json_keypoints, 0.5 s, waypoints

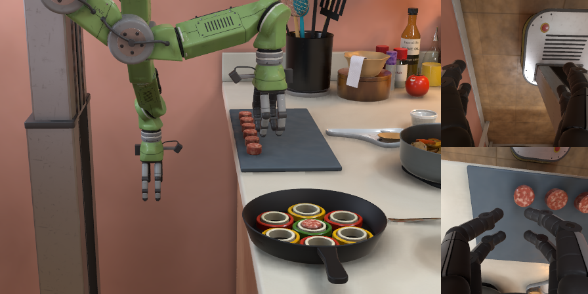R 382 -153 991, 1 -1 -100, -13 99 -1, 27, tips 19 -22 146, 18 21 146, -18 21 147, -18 -21 146. L 85 284 679, 0 0 -100, 0 -100 0, 126, tips 18 74 147, 18 -74 147, -18 -74 147, -18 74 147. Base. Camera 211 -1710 1455, 4 95 -31, 100 -4 0
{"right": {"points": [380.2, -152.5, 1111.3, 385.0, -176.8, 991.6, 378.9, -130.2, 991.1], "thumb": [18.9, -21.9, 146.4], "index": [18.4, 21.1, 146.5], "middle": [-18.4, 21.2, 146.6], "ring": [-18.4, -21.3, 146.5]}, "left": {"points": [85.7, 283.7, 798.6, 85.4, 210.7, 678.6, 85.6, 356.8, 678.6], "thumb": [18.4, 74.0, 146.6], "index": [18.4, -74.1, 146.5], "middle": [-18.4, -74.1, 146.5], "ring": [-18.4, 74.0, 146.6]}, "base": [0.0, 0.0, 0.000]}

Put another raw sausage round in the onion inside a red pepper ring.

{"right": {"points": [348.0, -140.6, 1090.5, 351.9, -163.6, 970.5, 345.9, -117.4, 970.5], "thumb": [18.9, -22.0, 146.4], "index": [18.4, 21.2, 146.4], "middle": [-18.4, 21.1, 146.5], "ring": [-18.4, -21.4, 146.4]}, "left": {"points": [85.6, 283.5, 798.7, 85.3, 210.7, 678.6, 85.5, 356.8, 678.8]}}
